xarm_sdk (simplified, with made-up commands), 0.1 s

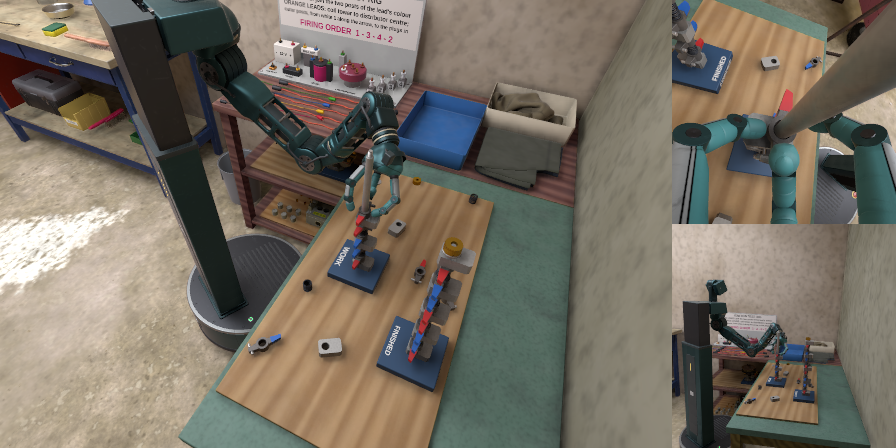R 171 -536 226, -63 -30 -72, -31 94 -11, 40, tips 0 -29 145, 30 17 152, 19 -11 99. Base. Camera -241 -1007 842, 39 56 -73, 83 -56 2
arm.set_servo_cartesian([170.9, -536.2, 226.4, -171.2, -43.6, -167.7])
arm.set_gripper_position(229)
arm.move_thumb(0.0, -28.7, 144.9)
arm.move_index(30.0, 17.3, 152.3)
arm.move_middle(18.5, -10.7, 98.8)
base.move(0.0, 0.0, 0.0)

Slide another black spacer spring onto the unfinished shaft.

arm.set_servo_cartesian([175.7, -524.3, 244.0, -171.1, -43.6, -165.4])
arm.set_gripper_position(237)
arm.move_thumb(0.0, -30.6, 146.8)
arm.move_index(30.3, 17.6, 152.2)
arm.move_middle(18.6, -10.3, 98.8)
